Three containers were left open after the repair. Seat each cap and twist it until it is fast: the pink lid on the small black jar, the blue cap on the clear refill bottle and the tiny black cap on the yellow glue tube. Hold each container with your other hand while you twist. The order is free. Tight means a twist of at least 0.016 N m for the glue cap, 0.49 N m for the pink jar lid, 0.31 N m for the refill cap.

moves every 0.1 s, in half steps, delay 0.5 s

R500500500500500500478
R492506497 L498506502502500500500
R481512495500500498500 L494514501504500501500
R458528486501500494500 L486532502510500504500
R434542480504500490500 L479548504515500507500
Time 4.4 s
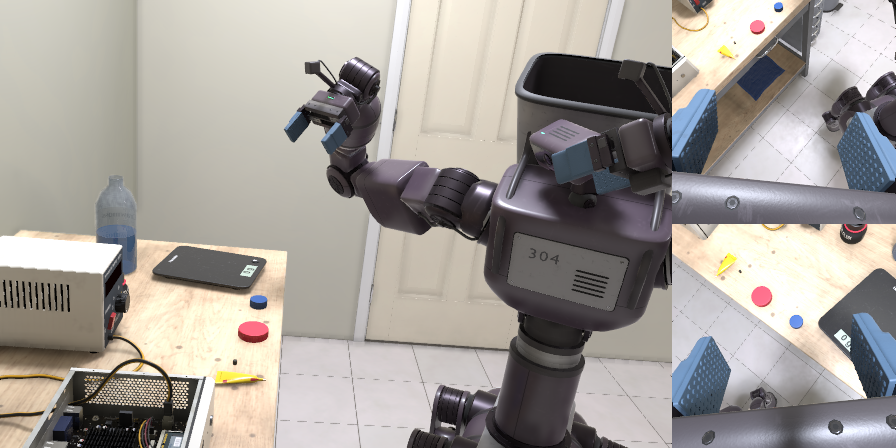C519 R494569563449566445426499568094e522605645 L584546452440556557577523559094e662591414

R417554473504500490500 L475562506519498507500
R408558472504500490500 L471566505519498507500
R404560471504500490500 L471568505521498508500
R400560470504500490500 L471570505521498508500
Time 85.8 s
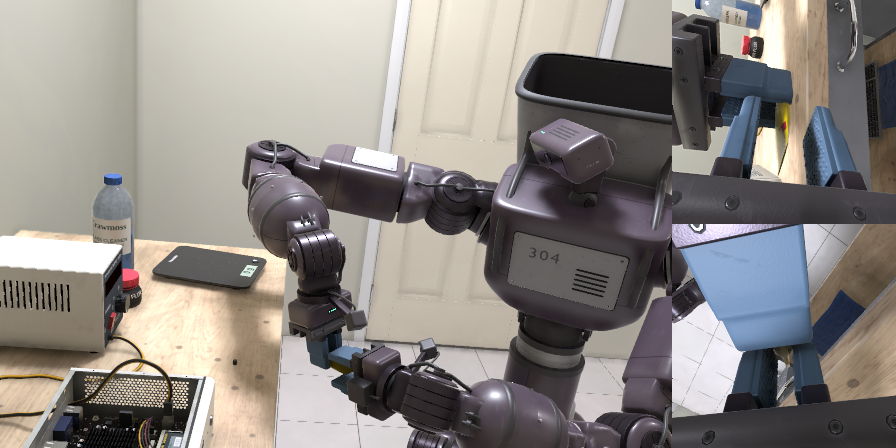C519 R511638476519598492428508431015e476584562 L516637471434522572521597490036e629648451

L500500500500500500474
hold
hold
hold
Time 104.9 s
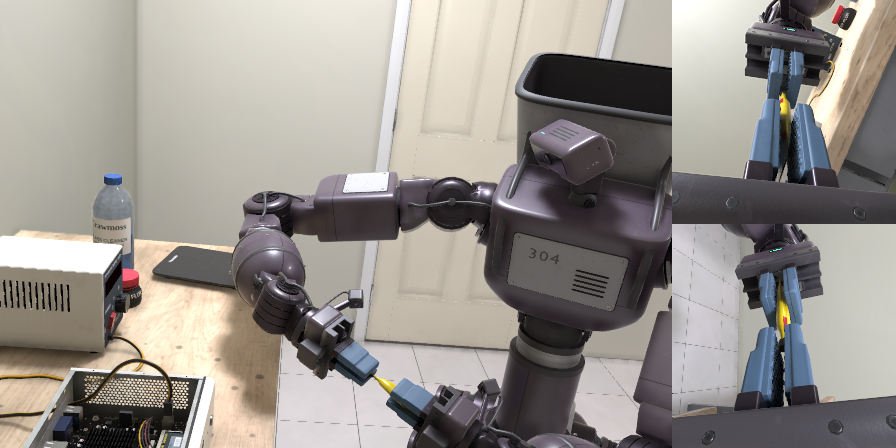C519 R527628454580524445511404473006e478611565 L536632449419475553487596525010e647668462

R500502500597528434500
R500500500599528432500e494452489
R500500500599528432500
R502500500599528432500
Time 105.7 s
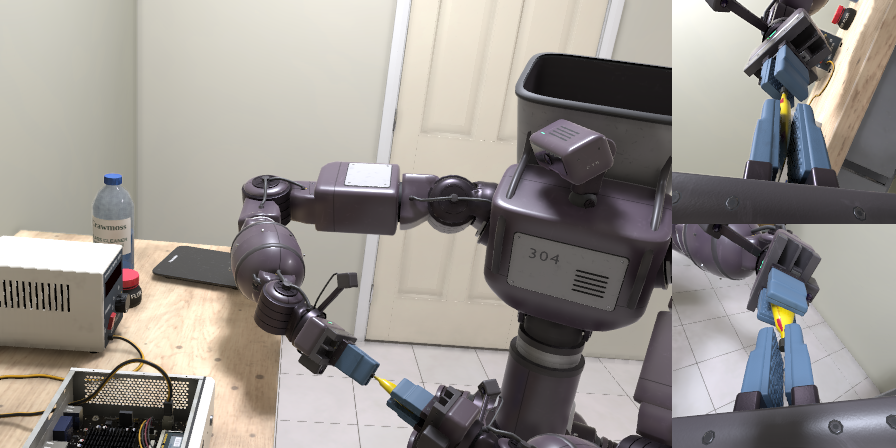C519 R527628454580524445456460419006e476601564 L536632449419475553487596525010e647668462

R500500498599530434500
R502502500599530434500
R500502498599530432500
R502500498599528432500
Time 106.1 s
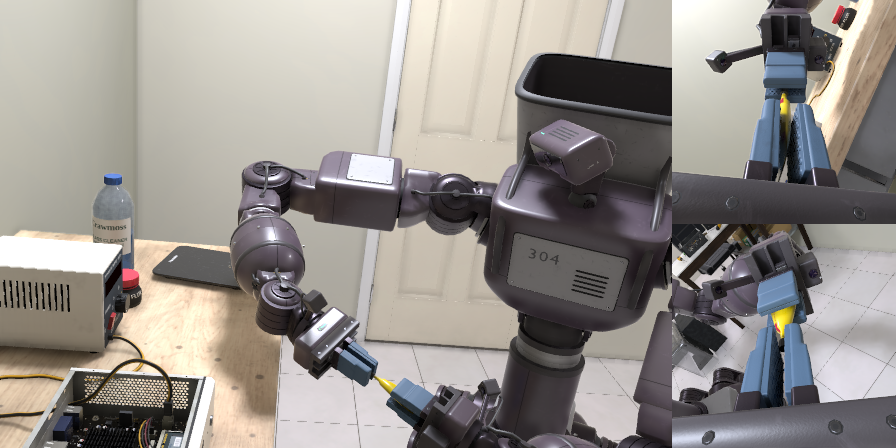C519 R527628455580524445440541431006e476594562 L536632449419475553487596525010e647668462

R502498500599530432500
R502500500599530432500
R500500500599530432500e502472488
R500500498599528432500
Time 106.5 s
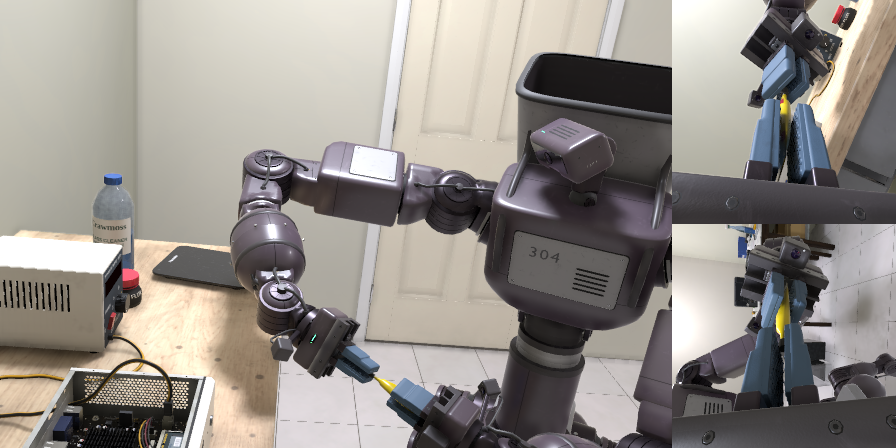C519 R527628455580524445465593490006e476588560 L536632449419475553487596525010e647668463

R500500498599528434500
R502500498599528434500
R502500500599530432500
R502502498601530432500
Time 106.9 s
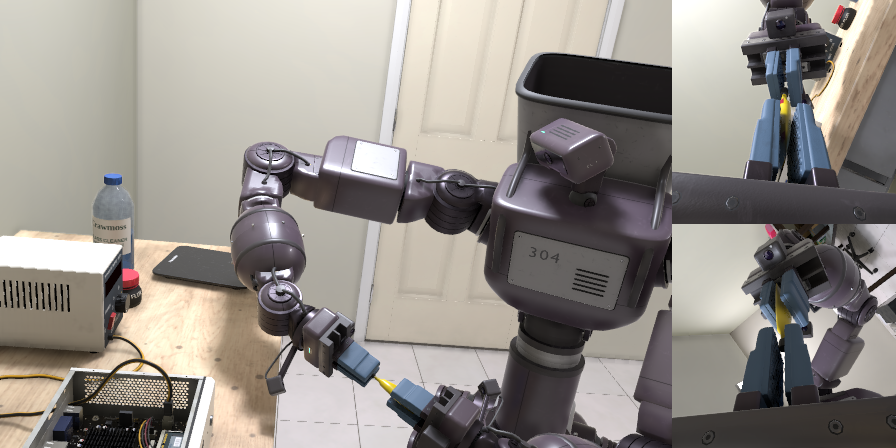C519 R527628455580523445514582556006e476584558 L536632449419475553487596525010e647668463

R500502500601530432500
R500502498599528432500e503478484
R500500500599530432500
R502502498599530434500
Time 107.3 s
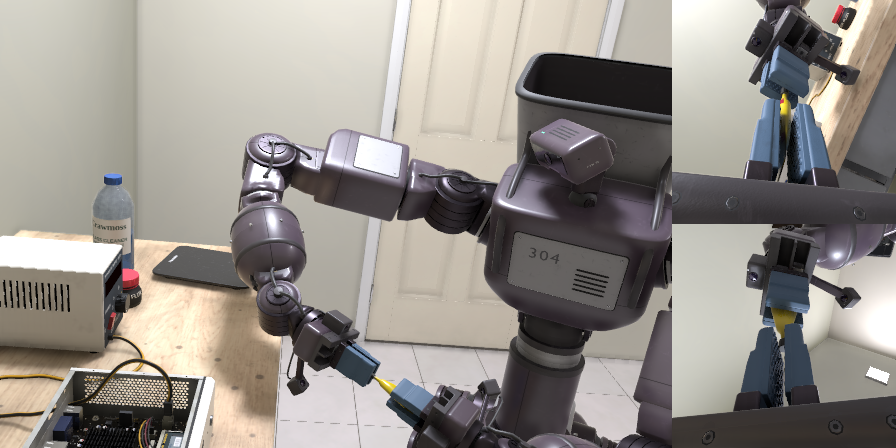C519 R527628454580523445553515584006e477579556 L536632449419475553487596525010e647668463

R502498500599530434500
R502500502597528434500e507474481
R500502500585524442500
R500502498567520455500
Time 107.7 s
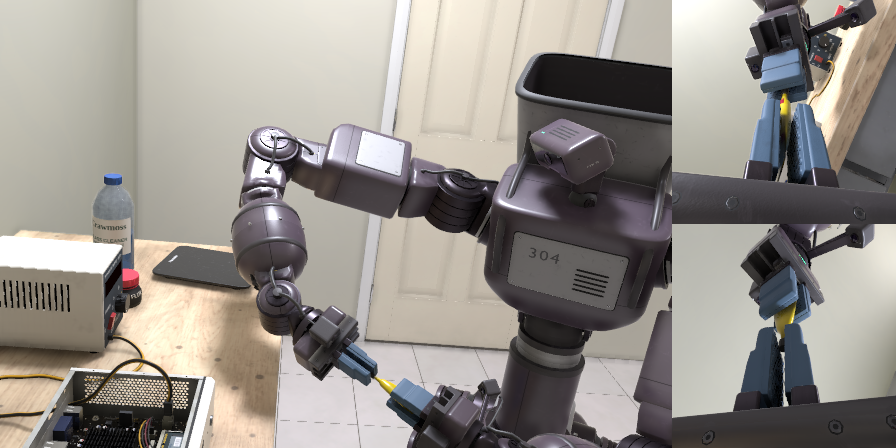C519 R527628454580523445556437554006e477575554 L536632449419475553487596525010e647668462

R500502500539512474500
hold
R500500498502500498500
hold
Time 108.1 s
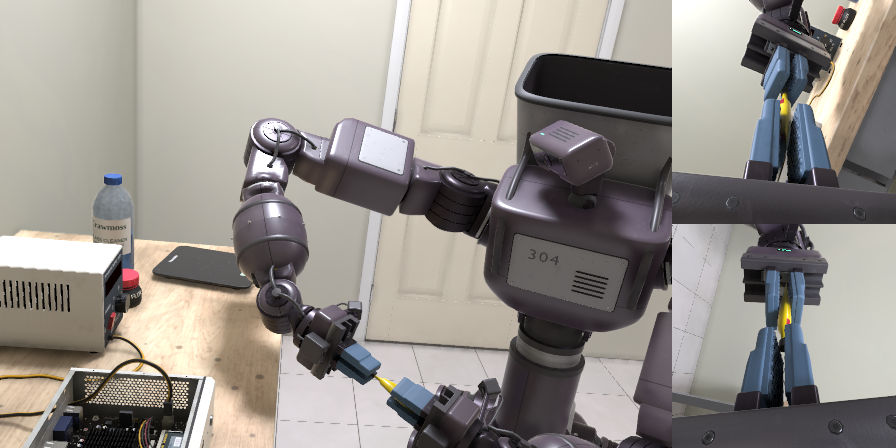C519 R527628455580524444521403488006e478571551 L536632449419476553487596525010e647668462

hold
R502500500500500500533
hold
hold
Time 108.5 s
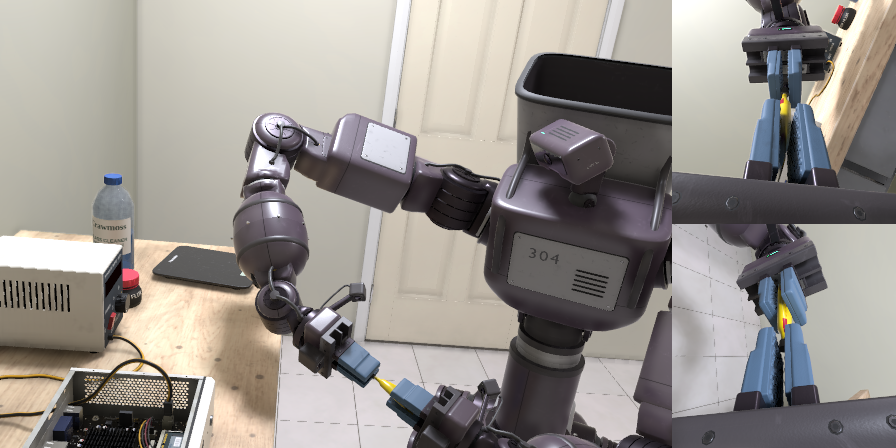C519 R527629454580524445498410457006e479568550 L536632449419476553487596525010e647668462

hold
hold
hold
hold
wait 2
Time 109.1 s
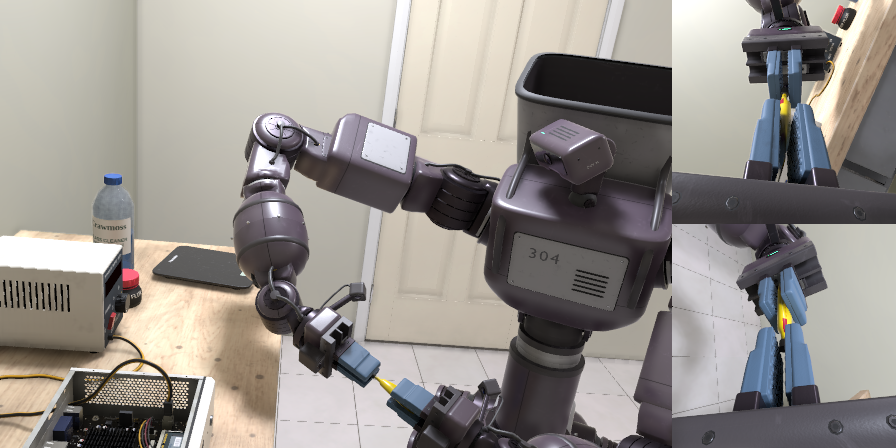C519 R527628454580524445497410457013e479568550 L536632449419475553487596525010e647668462

hold
R491498505
R484496511497498504500
R475494518487494514500 L500500502
R474492520475486526500 L499500504500504498500
R481496517458476543500 L498502512503516494500
R490500512443466557500 L495502517504526489500
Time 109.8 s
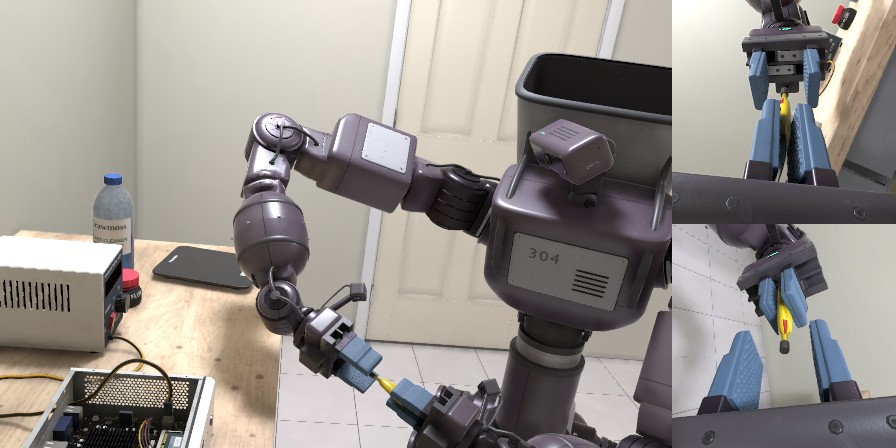C519 R528628454580524445497410457039e479568550 L536632449419475553487596525010e647668462

R498504510436458564500 L494504525503536482500
R503504509434452566500 L493502531504544478500
R508506510434446564500 L494502535502548476500
R508506510433444559500 L494504535501548474500
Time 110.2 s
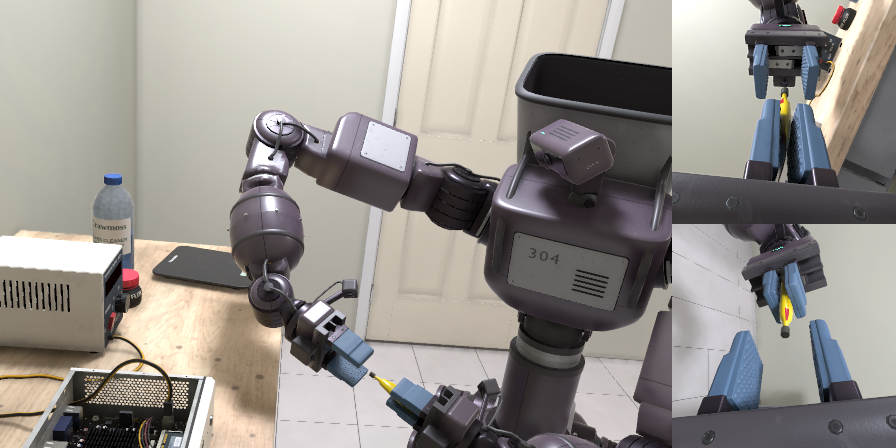C519 R524627457580527446507407465039e479567553 L536632450419476553488596525010e647668462

R510504512433440555500e501494494 L494504533499546471500
R510502514436438554500e503490494 L494504532499544471500
R510502514436434552500 L495504530497542471500
R510500514436432550500 L495502528495538473500
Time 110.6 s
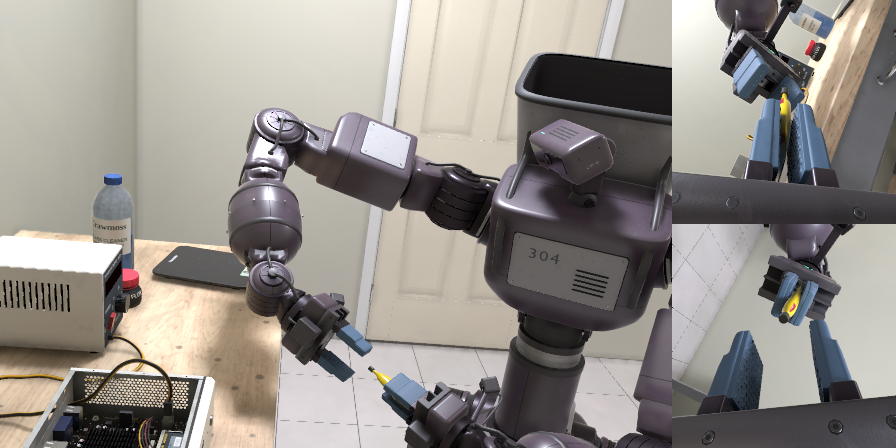C519 R523628460580540454550414512039e479567555 L535632454431482570504596529010e643662456

R509502516439428546500 L496504524494530477500
R508502514440426542500 L498504514497520483500
R507500516440422538500 L499500506497510491500
R507498519443418537500 L499498504498504498500
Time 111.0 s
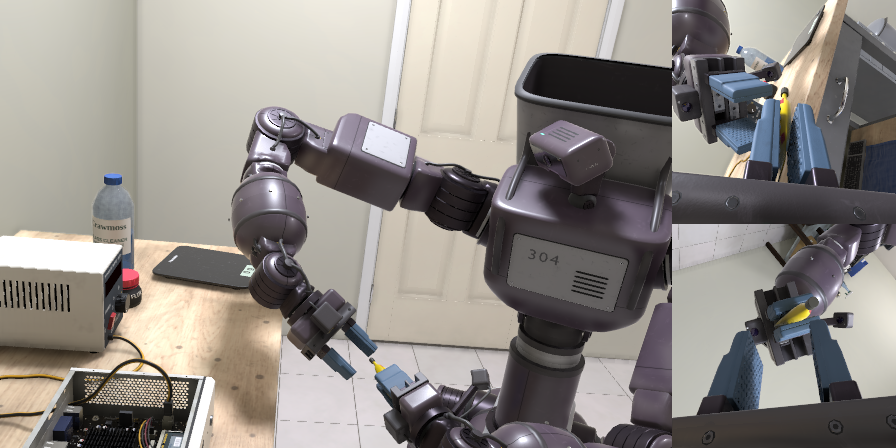C519 R524629462577553465560456567039e479566555 L534633461455493589531592524010e634653450

R507498517445416533500e502494486
R505500515446414529500
R503500515449412526500
R503498517450410522500 L500500500
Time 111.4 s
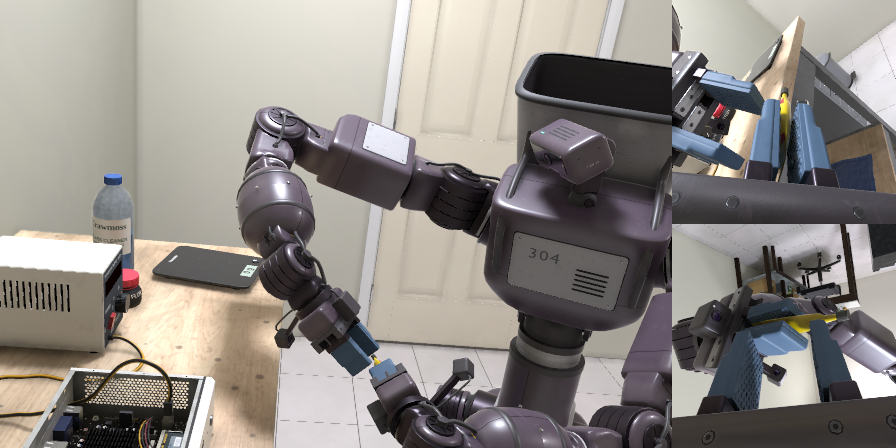C519 R526629465572565477524507597039e479566554 L533634465474501597550586512010e627643448

R503500515452408518500
R504504513455406514500e501502480
R504508511461412512500
R505510509468422509500
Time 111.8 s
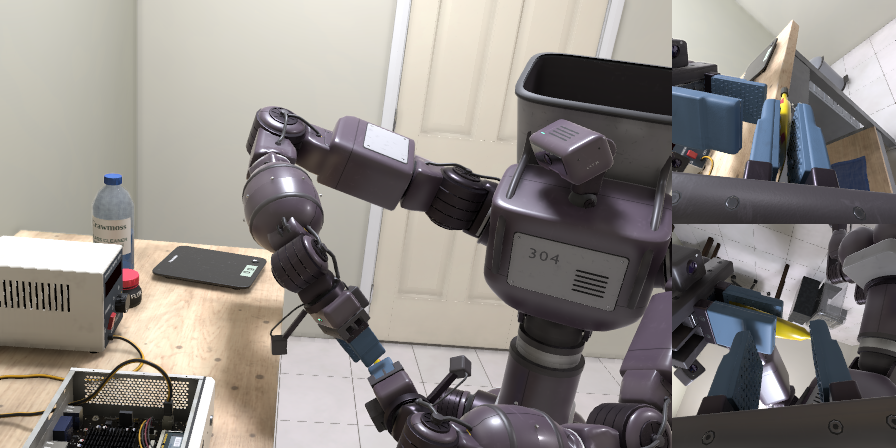C519 R527629468565575490464543583039e479565552 L533634466476502597551585511010e626642448

R509518508477444506500
R511522504487466502500
R512520502494486501500
R510514502
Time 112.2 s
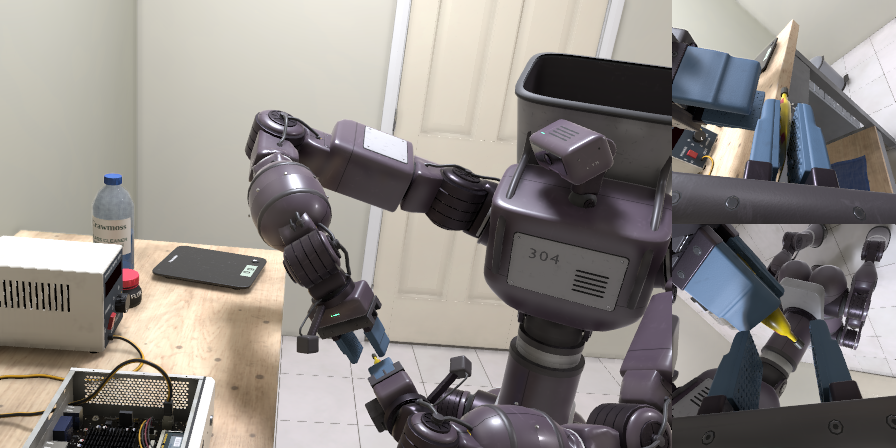C519 R528629471557582502421554527039e479567549 L533634466476502597551586511010e626642448

hold
R502504500
hold
hold
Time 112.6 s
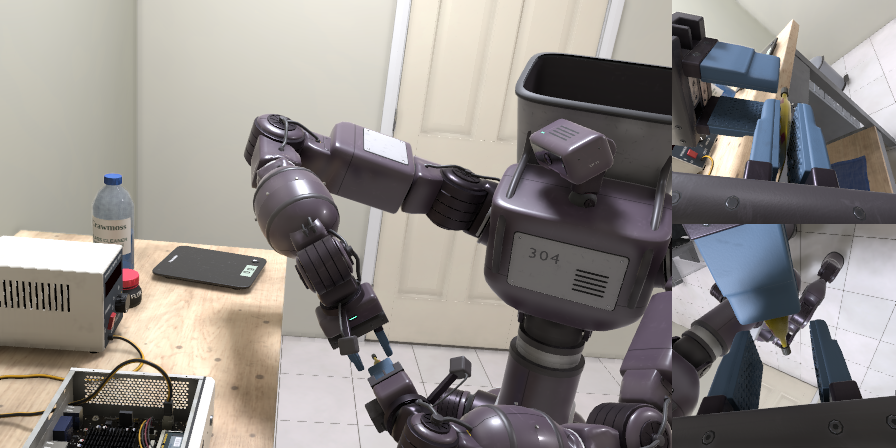C519 R529632473550586511416552484039e479568546 L533634466476502597551586511010e626642448

hold
R500498500500500500474
hold
R500500500
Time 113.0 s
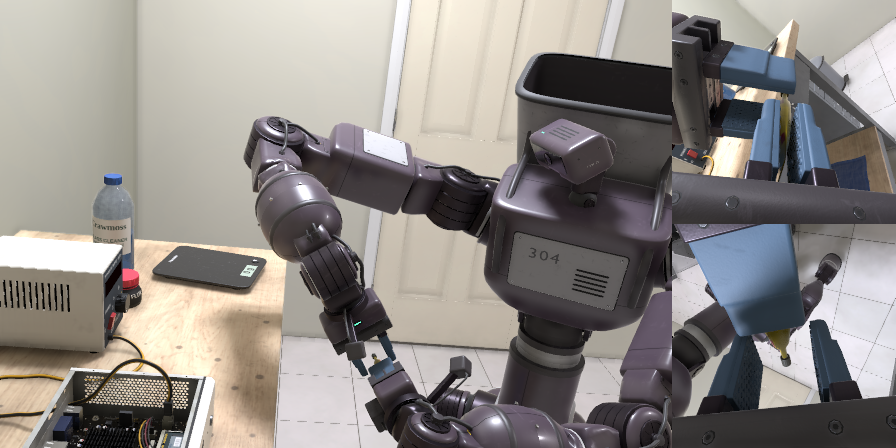C519 R531634473550586510416551481039e479569545 L533634466476502597551586511010e626642448

hold
hold
hold
hold
hold
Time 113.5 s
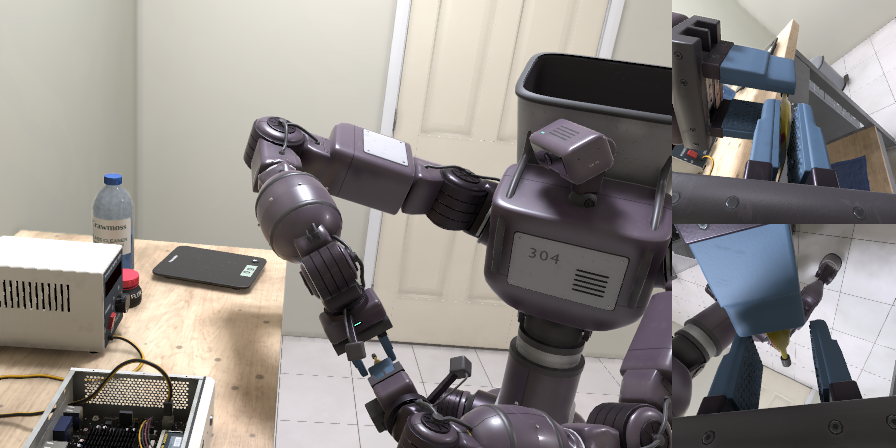C519 R531634473550586511416551481039e479569545 L533634466476502597551586511010e626642448

hold
hold
R500500500500500500504
hold
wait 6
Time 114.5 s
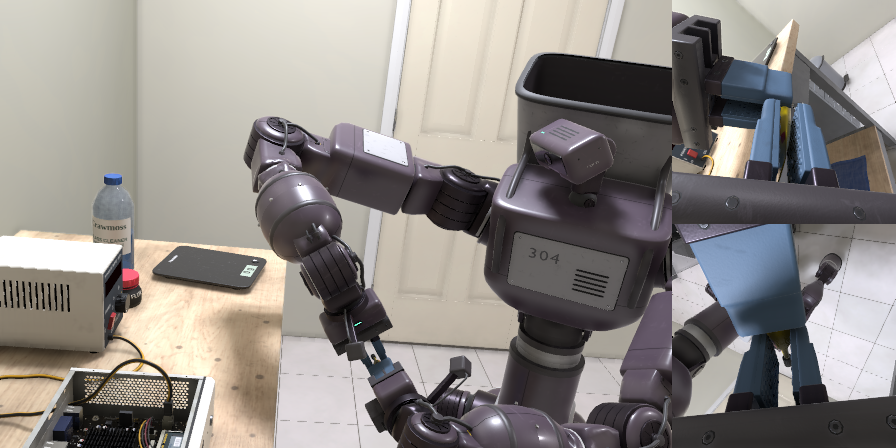C519 R531634473550586511416551481013e479569545 L533634466476502597551586511010e626642448

R500500500500500500495
hold
hold
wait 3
L500500500500500500526
